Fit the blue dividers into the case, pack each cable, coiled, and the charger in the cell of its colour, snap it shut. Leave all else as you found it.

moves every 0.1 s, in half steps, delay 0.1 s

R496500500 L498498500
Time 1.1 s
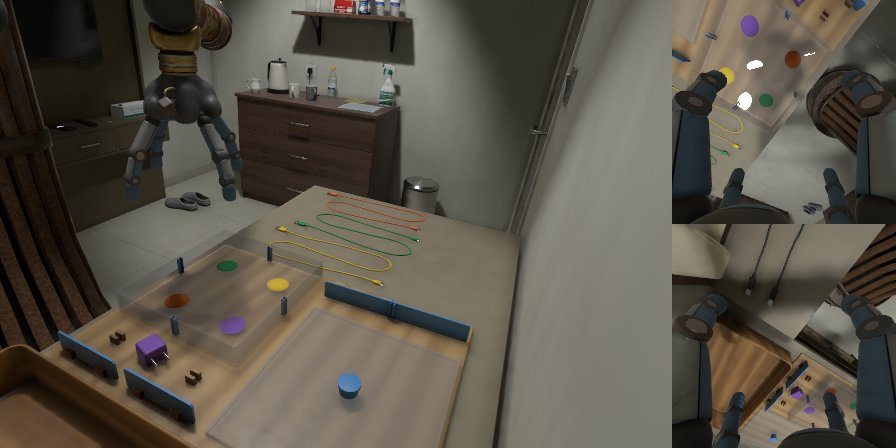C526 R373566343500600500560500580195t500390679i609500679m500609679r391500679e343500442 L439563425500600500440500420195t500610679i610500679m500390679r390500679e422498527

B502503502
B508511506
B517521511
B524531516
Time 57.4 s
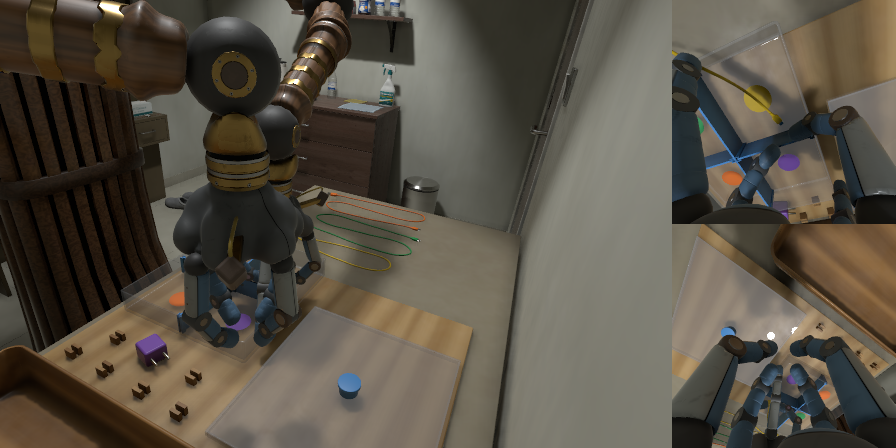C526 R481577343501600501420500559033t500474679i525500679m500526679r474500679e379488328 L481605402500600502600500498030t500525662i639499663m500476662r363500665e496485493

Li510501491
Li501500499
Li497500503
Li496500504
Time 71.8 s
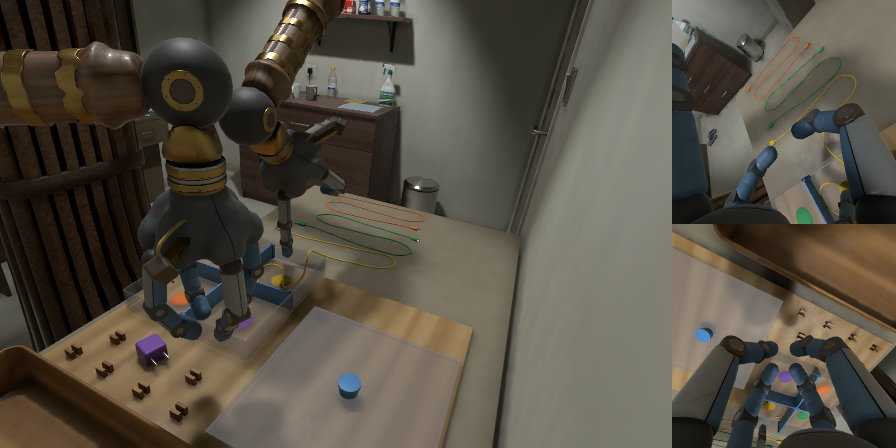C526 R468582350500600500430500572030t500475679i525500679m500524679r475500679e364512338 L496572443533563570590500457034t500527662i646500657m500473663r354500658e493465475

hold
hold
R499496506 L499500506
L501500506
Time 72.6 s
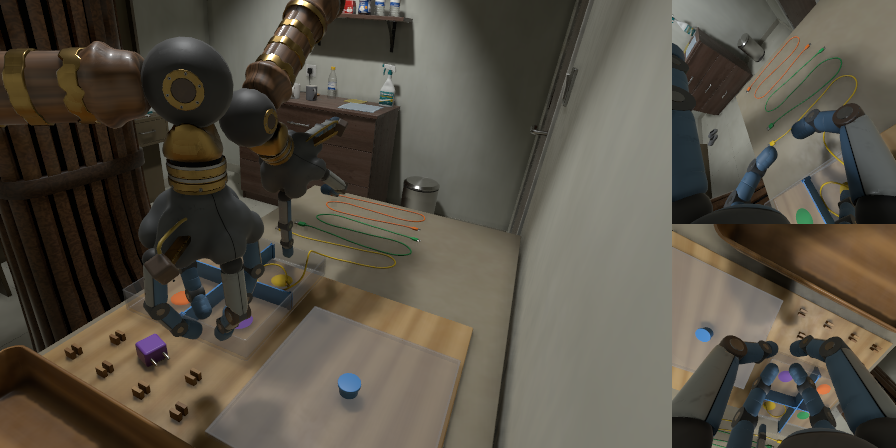C526 R469582350500600500430500572030t500475679i525500679m500524679r475500679e364512338 L496573444533563570590500457034t500527662i646500657m500473663r354500658e493465475

hold
R505500527500486500500 L517500526485500506500e529480544
R510504555500472500500 L536504551472500513500e557466595
R514506584500460500500 L551512566466500516500e564466624
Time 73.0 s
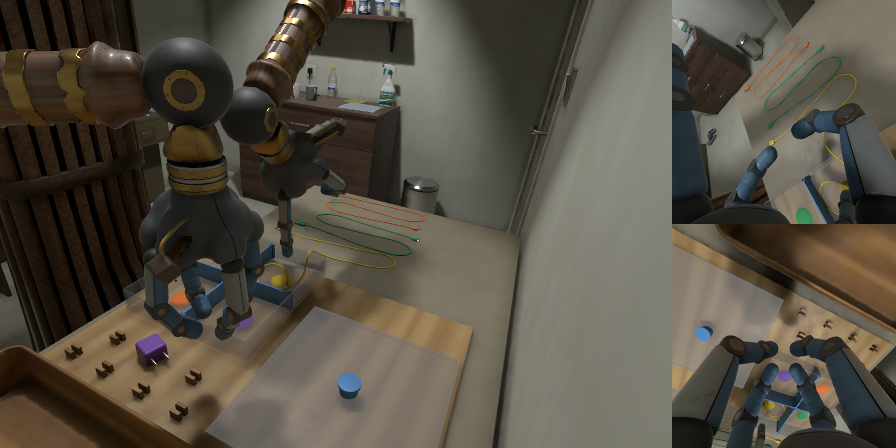C526 R469582353501600501425500567030t500475679i525500679m500524679r475500679e366511338 L499573446532569566590500457034t500527662i646500657m500473663r354500658e500461485

R518506601500450500500 L555524567464500518500e555478633
R520508607500444500500 L557534561464500518500e543492634
R517510609500442500500 L552542554464500516500
R519512609500442500500 L547550546464500516500
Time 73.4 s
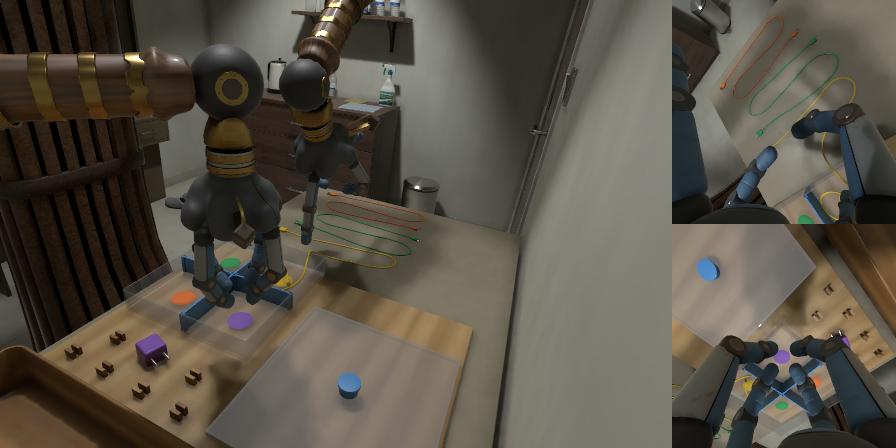C526 R474584375500600500406500534030t500475679i525500679m500524679r475500679e377510341 L511580459521587545590501456034t500527662i646500657m500473663r354500658e510458514

R519512609500442500500 L540558539464500516500
R517520609502442500500 L529570530464498516500e498548602
R518528607502442498500 L518580518464498516500e490558589
R517534599500442498500 L509588511464500516500e483568579
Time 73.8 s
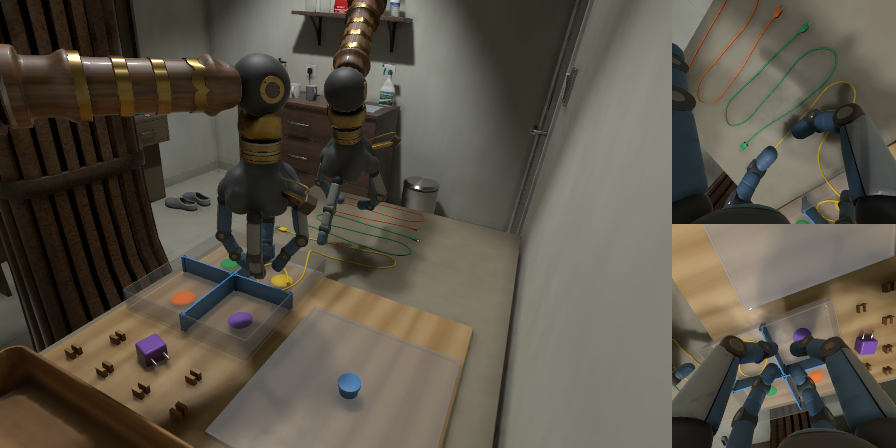C526 R478588398499600500401499490030t500475679i525500679m500524679r475500679e391509346 L518595465509597521590501457034t500527662i646500657m500473663r354500658e510467538

R516536588500446498500 L501592506464500514500
R510530568502458500500 L498580504475500509500
R507520545502472500500 L496560502
R501510522502486498500 L490532501496500500500
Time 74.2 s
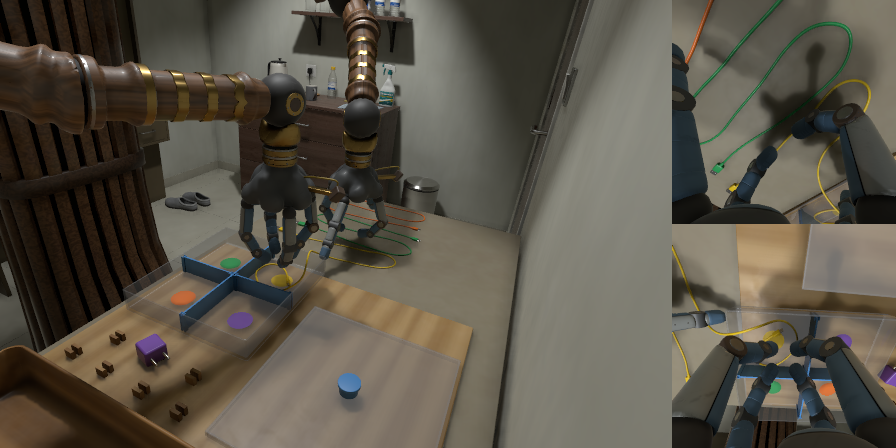C526 R482596416499600500411499455030t500475679i525500679m500524679r475500679e402509353 L519613466499600501590501457034t500527662i646500657m500473663r354500658e506481548

L481510504
L479498506
L481498506
L489498505
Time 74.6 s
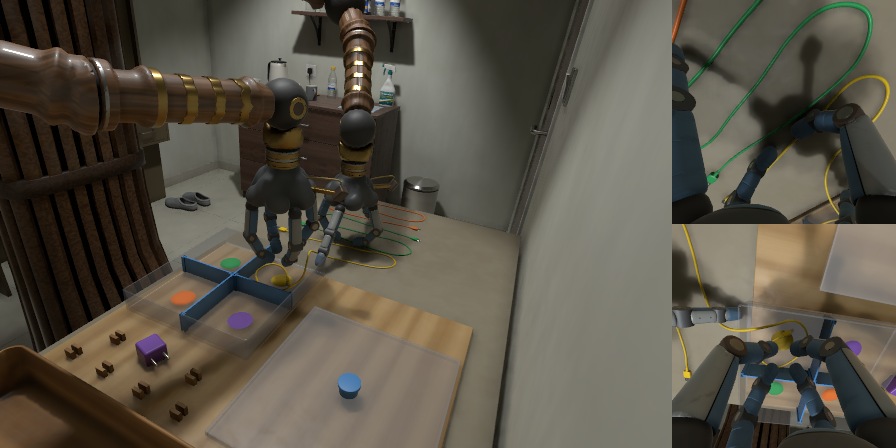C526 R482597418500600501413500451030t500475679i525500679m500524679r475500679e402509353 L516616467500600500590500457034t500527662i646500657m500473663r354500658e506482550

R500498500
hold
hold
hold
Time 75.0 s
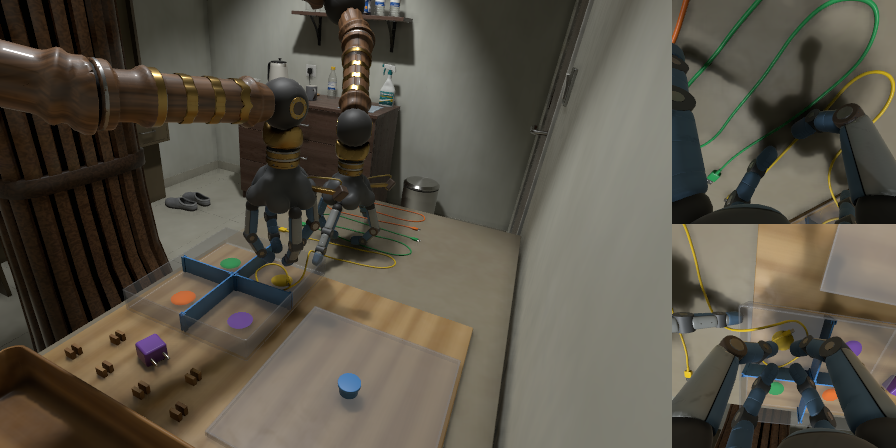C526 R483597418500600501413500451030t500475679i525500679m500524679r475500679e402509353 L515616467500600500590500457034t500527662i646500657m500473663r354500658e505482550

hold
R496498498 L496498500
R496500496 L496498498
hold
hold
